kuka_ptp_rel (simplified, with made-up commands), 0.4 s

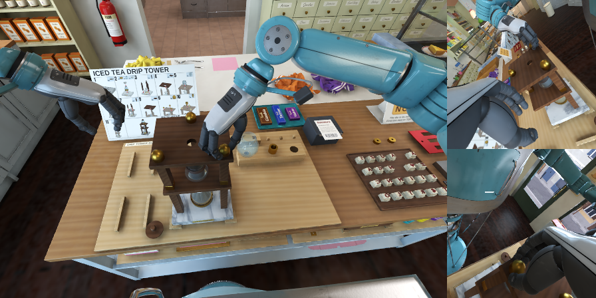R joints 88 31 -80 100 114 -72 -50, 390 -36 1103, -1 1 -100, -41 91 1, 20, tips 15 29 124, 24 64 125, 7 64 125. L joints 95 60 -86 99 114 -66 -40, 466 231 1123, 0 0 -100, -26 97 0, 36, tips 16 -21 124, 24 -72 125, 6 -72 125. Torso joints 389. Base. Camera 118 -8 1440, 63 -6 -78, -10 -100 0

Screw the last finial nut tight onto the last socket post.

R: PTP_REL {A1 6.38, A2 7.83, A3 -7.67, A4 19.66, A5 -29.68, A6 14.72, A7 58.85}
R: GRIP(4.0)
R: SET_thumb({thumb_x -0.1, thumb_y 1.2, thumb_z -0.2})
R: SET_index({index_x -0.2, index_y -1.6, index_z -0.3})
R: SET_middle({middle_x -0.4, middle_y -1.1, middle_z -0.3})
L: PTP_REL {A1 0.20, A2 0.01, A3 0.07, A4 0.07, A5 0.04, A6 -0.15, A7 0.15}
L: GRIP(35.5)
SET_torso({t1 -1.4})
